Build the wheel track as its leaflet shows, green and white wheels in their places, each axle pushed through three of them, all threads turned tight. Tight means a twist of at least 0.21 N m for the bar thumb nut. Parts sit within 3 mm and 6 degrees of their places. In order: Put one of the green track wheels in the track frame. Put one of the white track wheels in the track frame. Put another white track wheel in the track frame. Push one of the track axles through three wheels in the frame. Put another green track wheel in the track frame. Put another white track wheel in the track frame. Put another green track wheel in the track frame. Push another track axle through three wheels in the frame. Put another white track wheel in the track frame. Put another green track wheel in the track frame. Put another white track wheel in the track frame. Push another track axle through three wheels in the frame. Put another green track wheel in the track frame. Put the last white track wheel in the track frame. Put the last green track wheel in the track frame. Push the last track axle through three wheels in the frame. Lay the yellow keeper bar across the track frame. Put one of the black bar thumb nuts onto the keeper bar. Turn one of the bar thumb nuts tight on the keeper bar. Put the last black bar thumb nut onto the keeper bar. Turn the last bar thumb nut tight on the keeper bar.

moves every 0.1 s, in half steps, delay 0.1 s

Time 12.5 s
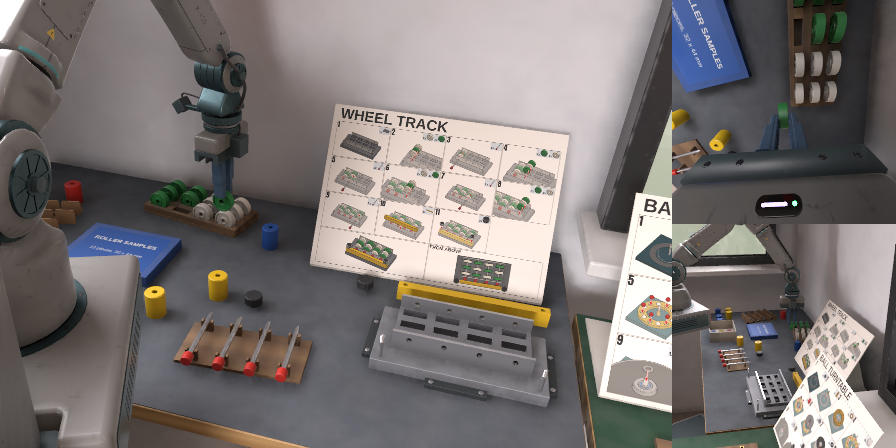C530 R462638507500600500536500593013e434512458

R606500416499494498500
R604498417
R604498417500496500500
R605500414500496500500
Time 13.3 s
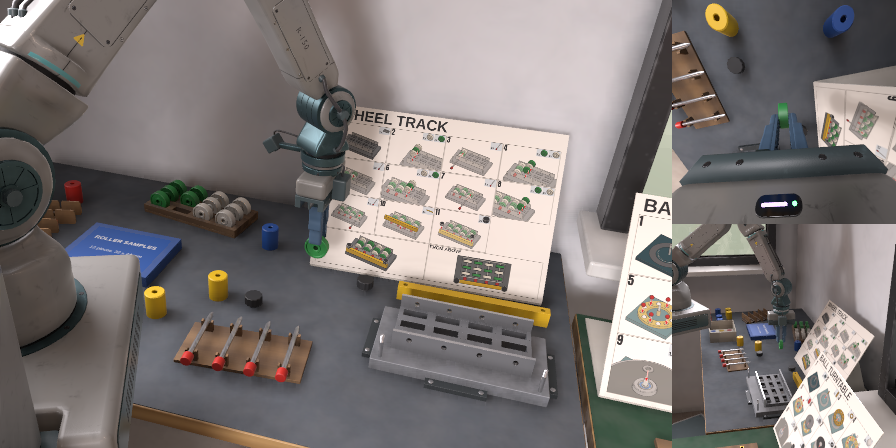C530 R506638472500600500530500596013e464508441

R605498414500496500500
R605500414500496500500
R599500417500496500500
R585506431499496498500
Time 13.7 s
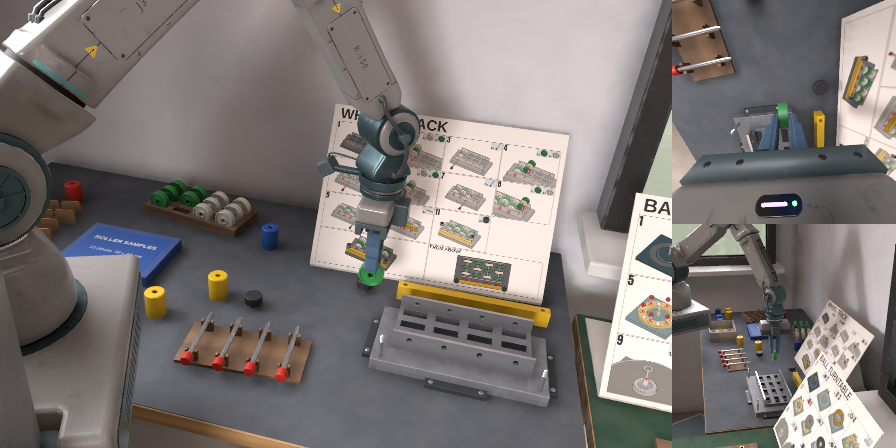C530 R528638454500600500526500596013e479511430

R565514448e536526475
R534526472e525526491
R513532490502500499500e519524500
R503522501
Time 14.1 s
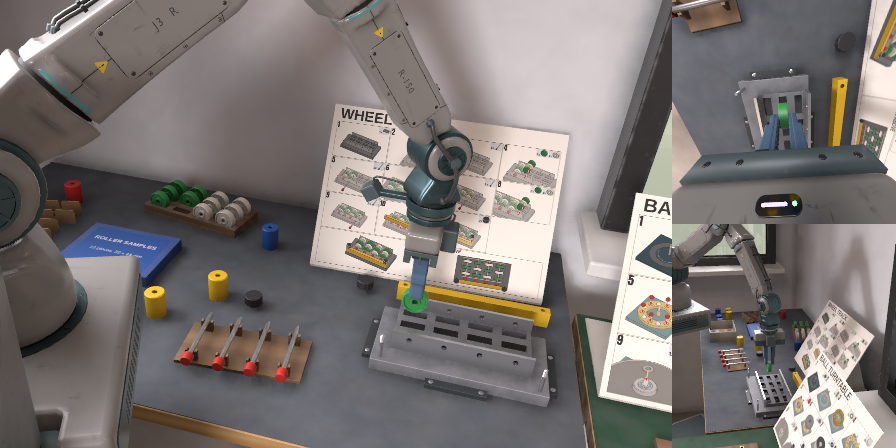C530 R542641442500600499525501597013e487516424

R498508501500500500500
hold
hold
hold
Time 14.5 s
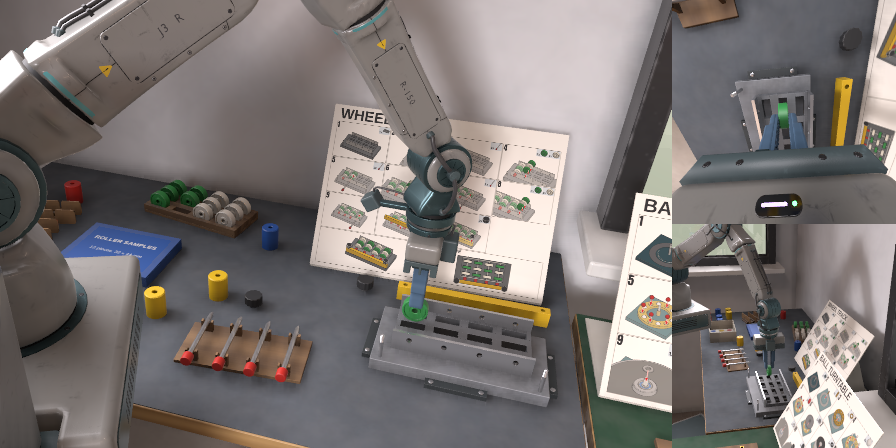C530 R542644443500600500524500597013e488518424

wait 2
R500508500
R502516499
R502516499
R500512500
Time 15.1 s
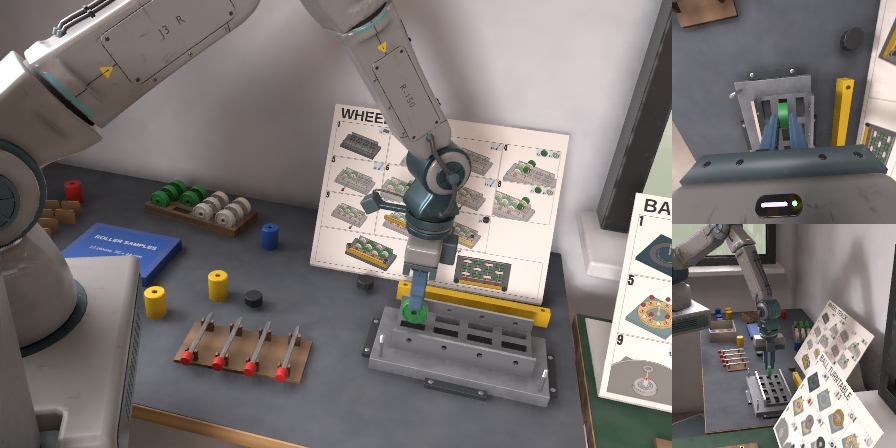C530 R542646443500600500524500597013e489519424

R500510500
R500510500
R500506500
hold
